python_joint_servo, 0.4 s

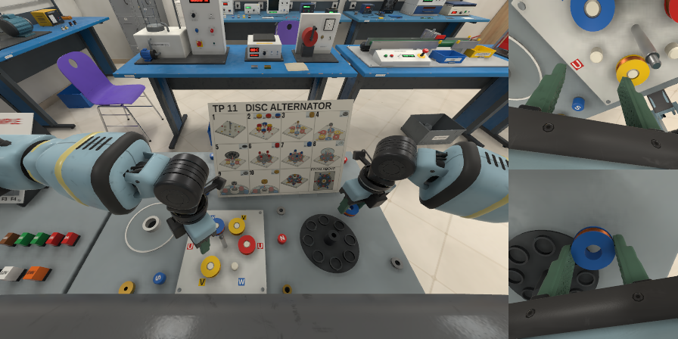R joints 91 60 -76 118 76 -89 41, 432 -284 55, 0 0 -100, 26 -96 0, 46. L joints 114 35 -101 129 88 -88 46, 334 142 81, -10 12 -99, -74 -67 -1, 62. Torso joints 415. Base. Head 0 50. Camera 186 0 518, 64 0 -77, 0 -100 0
right.servo_j([1.594, 1.043, -1.328, 2.058, 1.325, -1.556, 0.724])
right.gripper.move(0.046)
left.servo_j([1.997, 0.617, -1.760, 2.253, 1.539, -1.544, 0.808])
left.gripper.move(0.062)
torso.move(0.415)
base.move(0.000, 0.000, 0.000)
head.move(0.000, 0.871)

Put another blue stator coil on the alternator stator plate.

right.servo_j([1.614, 0.787, -1.376, 2.149, 1.285, -1.641, 1.056])
right.gripper.move(0.037)
left.servo_j([1.996, 0.756, -1.752, 1.998, 1.526, -1.490, 0.736])
